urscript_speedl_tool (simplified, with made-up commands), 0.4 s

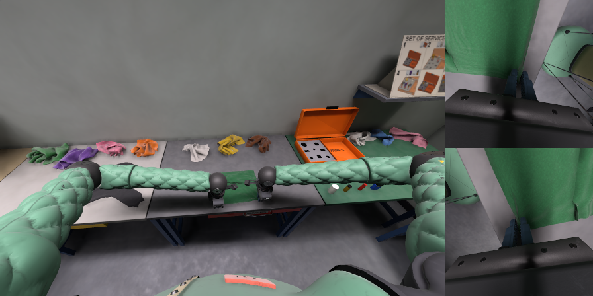R 205 769 392, 0 100 1, -8 -1 100, 9. L -23 769 356, 0 100 0, 8 0 -100, 10. Base. Head -5 44. Camera 1582, 0 70 71, 100 0 0

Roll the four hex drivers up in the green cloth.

right: speedl(in_tool([0.001, 0.008, 0.000, 0.00, 0.00, 0.00]), a=5)
right: rq_move(241)
left: speedl(in_tool([0.000, -0.006, 0.000, 0.00, 0.00, 0.00]), a=5)
left: rq_move(240)
set_base([0.000, 0.000, 0.000])
set_head([0.00, 0.00])
